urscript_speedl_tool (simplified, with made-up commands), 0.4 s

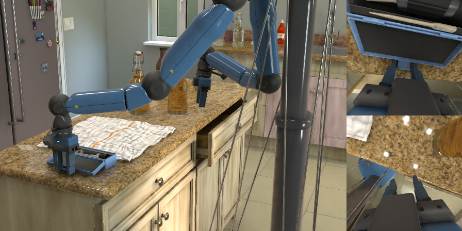R 125 573 2081, -9 99 5, -15 -6 99, 46. L -364 647 1504, 0 100 0, 88 0 -48, 41. Base. Camera 1579, 0 29 96, 100 0 0

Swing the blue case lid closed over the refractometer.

right: speedl(in_tool([0.000, 0.000, 0.000, 0.00, 0.00, 0.00]), a=5)
right: rq_move(131)
left: speedl(in_tool([-0.001, -0.001, 0.001, 0.00, 0.00, 0.00]), a=5)
left: rq_move(163)
set_base([0.000, 0.000, 0.000])
